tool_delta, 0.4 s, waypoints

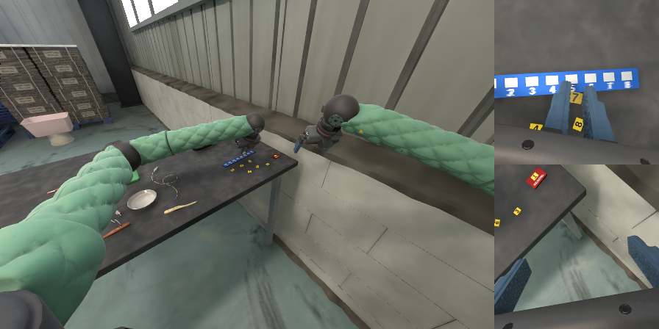R 251 323 569, -5 87 50, 100 0 10, 110. L -19 434 748, -24 87 43, 88 1 47, 15. Camera 486, 0 57 82, 100 0 0

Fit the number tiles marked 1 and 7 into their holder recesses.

R500500500500500500500 L499547511513501477493
